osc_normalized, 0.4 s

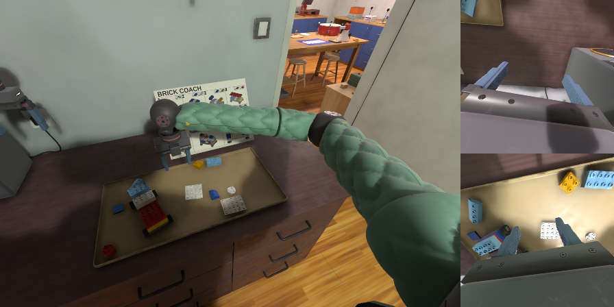R 681 69 104, 0 0 -100, 22 -98 0, 71. L 775 520 262, 0 0 -100, 0 100 0, 110. Camera 146 -13 607, 73 -16 -66, -21 -98 1

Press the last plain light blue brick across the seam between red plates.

[0.274, -0.523, -0.094, 0.005, 0.004, -0.255, -0.30, 0.003, -0.004, 0.000, 0.000, 0.000, -0.001, -1.00]
